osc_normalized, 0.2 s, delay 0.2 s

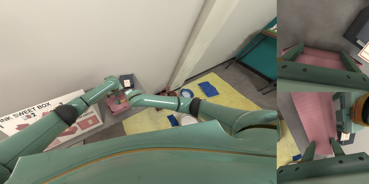R 394 13 959, 50 17 -85, 80 29 53, 46. L 503 112 879, 22 7 -97, 34 -94 1, 110. Base. Head -10 58. Camera 80 7 1531, 53 -10 -84, -17 -98 1

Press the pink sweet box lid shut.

[0.023, 0.007, -0.036, 0.000, 0.000, 0.000, 0.17, 0.000, 0.000, 0.000, 0.000, 0.000, 0.000, -1.00, 0.000, 0.000, 0.000, 0.000, 0.000]
